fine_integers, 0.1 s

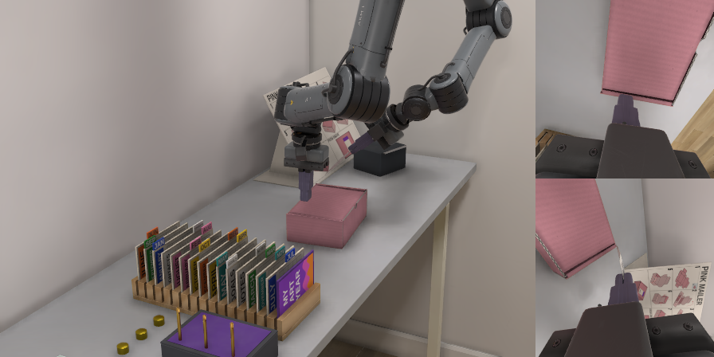R 203 -155 961, 75 -14 -64, 63 -11 76, 0. L 276 55 903, 3 0 -100, -100 6 -3, 0. Base. Camera -181 1647 1552, 31 -89 -34, -95 -32 -3
20261,-15488,96062,18229,15265,7065,29,27550,5489,90259,-21389,22747,-269,0,0,0,0

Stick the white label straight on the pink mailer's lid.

21361,-10104,95960,17869,15854,7449,0,27595,5486,90243,-21390,22750,-282,0,0,-13,-2
